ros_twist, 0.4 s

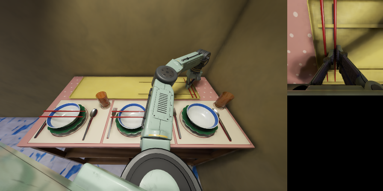R 897 -111 23, 0 0 -100, -34 94 0, 5. Base. Head 20 47. Camera 231 27 534, 64 23 -73, 34 -94 0

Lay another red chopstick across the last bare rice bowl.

twist: {linear: {x: -0.014, y: -0.005, z: 0.067}, angular: {x: 0.00, y: 0.00, z: -0.09}}
gripper: {position: 0.000}
cmd_vel: {linear: {x: 0.000, y: 0.000}, angular: {z: 0.000}}
head: {pan: 0.00, tilt: 0.00}
